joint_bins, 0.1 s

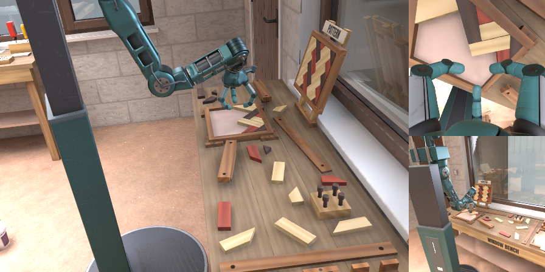R joints 15 14 99 42 -106 106, 457 -29 895, 0 -1 -100, -29 -96 0, 51, tips 0 -34 139, 29 17 138, -29 17 138. Torso joints 748. Base. Camera -100 -1170 1479, 30 82 -48, 92 -39 -10

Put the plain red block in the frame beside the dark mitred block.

142 122 138 126 130 137 88 128 128 128 128 128 128 128 128 128 128 128 128 128
